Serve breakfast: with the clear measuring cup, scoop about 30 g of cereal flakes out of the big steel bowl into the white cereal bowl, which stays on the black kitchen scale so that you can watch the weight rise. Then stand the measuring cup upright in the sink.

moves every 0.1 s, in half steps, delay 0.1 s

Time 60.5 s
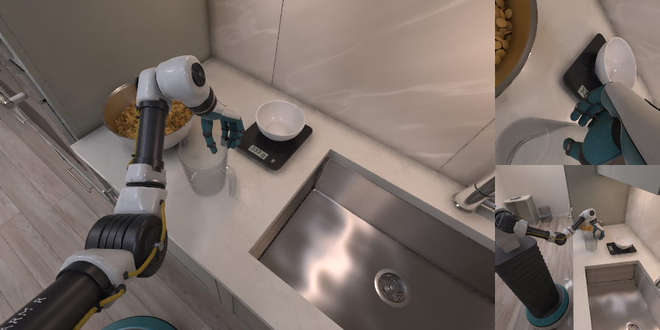C554 R485635358505593463558528577026t515526624i521567625m504567625r488567621l473570609e455610283

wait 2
R498490496
R498478496
R498460498
R498442498
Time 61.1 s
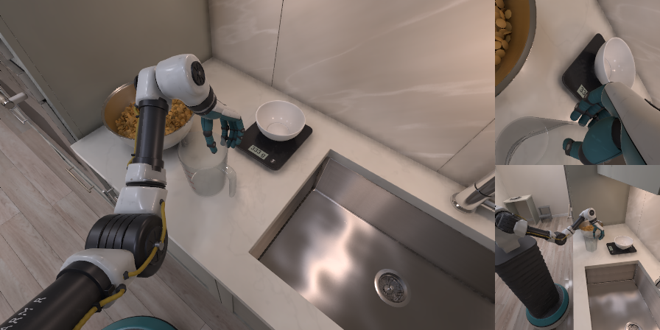C554 R485634358505593463558528577026t515526625i521567625m504567625r487567622l473570609e455609284

R498430498
R498428498
R498438498
R498452498
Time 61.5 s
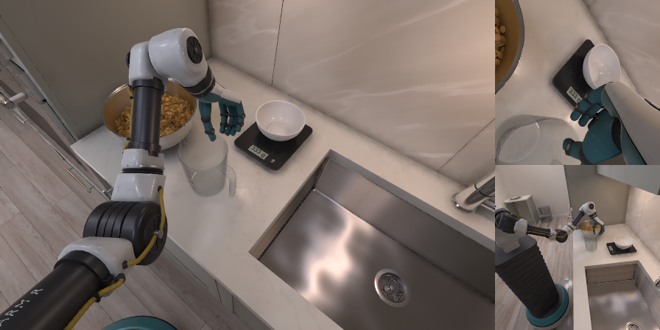C554 R485621358505593463558528577026t515526625i521567625m504567625r487567622l473570609e455604287

R498470498
hold
hold
hold
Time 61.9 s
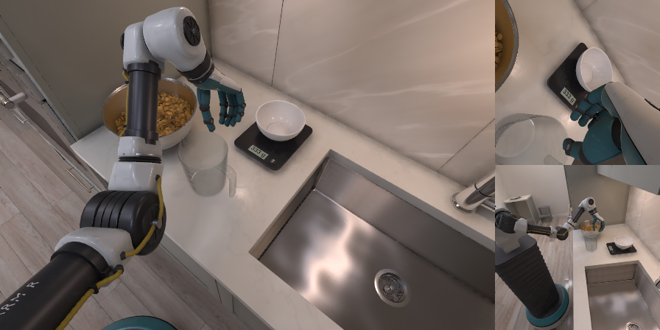C554 R485615358505593463558528577026t515526625i521567625m504567625r487567622l473570609e455601290

Rt504502500i500504501m500501501
Rt528515497i501520501m500514504r500506501l500501500
Rt547534485i503550492m499540503r498527502l496511499
Rt546551468i504561480m500568489r496555493l493524496
Rt521558457i504550476m500563480r496565478l490540485
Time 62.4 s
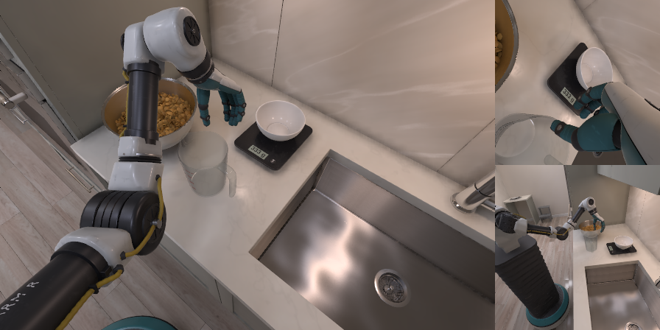C554 R485615358505593463558528577036t553547618i523602624m504594630r486584624l471576609e455601290

Rt495548461i503529479m501545475r497545478l492538481
Rt488527478l495525484
Rt492510493i500502497m500507493
Ri499483510m500492506r500498502l500502498
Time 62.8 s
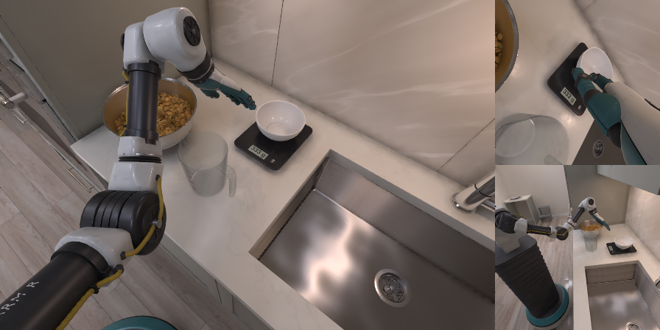C554 R485615358505593463558528577030t560601575i527642599m504651605r483639602l461618591e455601290

Rt503497502i497459514m500467515r502480511l501491506
Rt502496504i497450506m501447510r503458511l504473510
Rt504496503i498459495m501450500r503447501l506459504
Rt504497501i499479494m500468494r502460493l505462495
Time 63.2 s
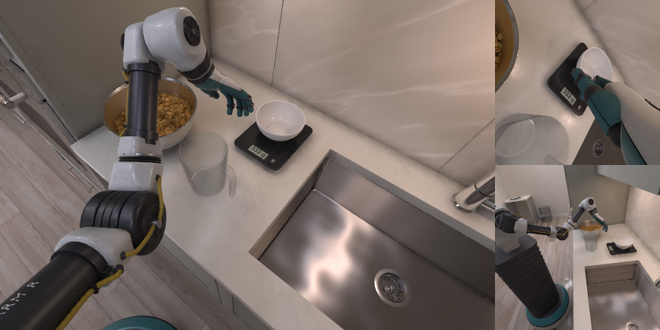C554 R485615358505593463558528577000t561599578i523595612m505608619r485608614l464600599e455601290

Ri500492497l503477492
Rt501498501i500497498m500493497
hold
R500500498504500502500
